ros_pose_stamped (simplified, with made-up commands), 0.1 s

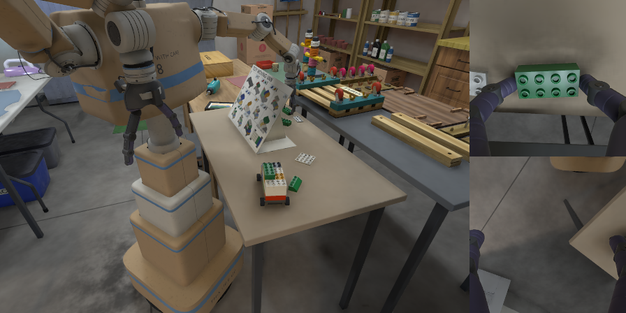R 319 -259 306, 0 0 -100, 0 100 0, 126, tips 0 -74 146, 0 74 147. L 218 701 22, 0 0 -100, -85 53 0, 61, tips 0 39 146, 0 -38 147. Base. Camera 775 -581 604, -49 68 -54, 82 57 -3
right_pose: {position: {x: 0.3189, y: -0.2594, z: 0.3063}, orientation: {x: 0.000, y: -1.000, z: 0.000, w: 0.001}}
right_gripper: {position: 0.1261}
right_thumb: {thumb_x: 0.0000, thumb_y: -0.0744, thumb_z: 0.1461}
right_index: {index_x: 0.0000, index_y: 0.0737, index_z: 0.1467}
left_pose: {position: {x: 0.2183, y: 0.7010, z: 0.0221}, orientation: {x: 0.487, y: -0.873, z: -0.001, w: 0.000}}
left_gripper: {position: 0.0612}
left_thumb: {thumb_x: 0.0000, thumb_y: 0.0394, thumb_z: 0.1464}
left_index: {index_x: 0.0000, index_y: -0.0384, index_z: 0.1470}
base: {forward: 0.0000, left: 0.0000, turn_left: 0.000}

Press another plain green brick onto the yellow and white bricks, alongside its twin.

right_pose: {position: {x: 0.3188, y: -0.2591, z: 0.3065}, orientation: {x: 0.000, y: -1.000, z: -0.001, w: 0.001}}
left_pose: {position: {x: 0.2191, y: 0.7007, z: 0.0276}, orientation: {x: 0.487, y: -0.873, z: -0.001, w: 0.000}}
left_gripper: {position: 0.0462}
left_thumb: {thumb_x: 0.0000, thumb_y: 0.0329, thumb_z: 0.1454}
left_index: {index_x: 0.0000, index_y: -0.0280, index_z: 0.1450}
